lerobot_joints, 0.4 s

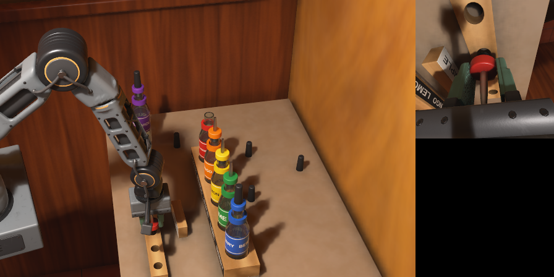R joints 12 44 116 16 20 -107, 444 -65 64, 2 9 -100, -98 19 0, 32. Torso joints 554. Base. Camera 185 -1098 1178, 29 72 -63, 93 -37 0
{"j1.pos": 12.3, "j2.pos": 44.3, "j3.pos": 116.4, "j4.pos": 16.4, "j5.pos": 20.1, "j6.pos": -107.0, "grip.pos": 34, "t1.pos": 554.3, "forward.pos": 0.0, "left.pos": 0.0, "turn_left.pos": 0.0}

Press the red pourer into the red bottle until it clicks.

{"j1.pos": 6.7, "j2.pos": 36.2, "j3.pos": 112.7, "j4.pos": 10.8, "j5.pos": 30.3, "j6.pos": -88.3, "grip.pos": 0, "t1.pos": 554.3, "forward.pos": 0.0, "left.pos": 0.0, "turn_left.pos": 0.0}
